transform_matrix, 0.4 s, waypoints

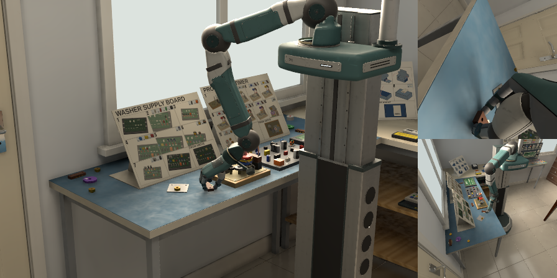R 229 -312 795, -22 -42 -88, 89 -46 0, 10, tips 15 27 124, 15 61 126, 7 44 72. Base. Camera 1635 1150 1625, -66 -69 -31, -72 69 -1
matrix: 0.401 0.889 -0.222 0.229 0.782 -0.458 -0.422 -0.312 -0.477 -0.004 -0.879 0.795; gripper: 0.010; thumb: 0.015 0.027 0.124; index: 0.015 0.061 0.126; middle: 0.007 0.044 0.072
base: 0.000 0.000 0.000

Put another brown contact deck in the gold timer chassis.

matrix: 0.309 0.925 -0.219 0.227 0.765 -0.379 -0.520 -0.311 -0.565 -0.007 -0.825 0.795; gripper: 0.000; thumb: 0.015 0.030 0.124; index: 0.015 0.058 0.125; middle: 0.007 0.043 0.072
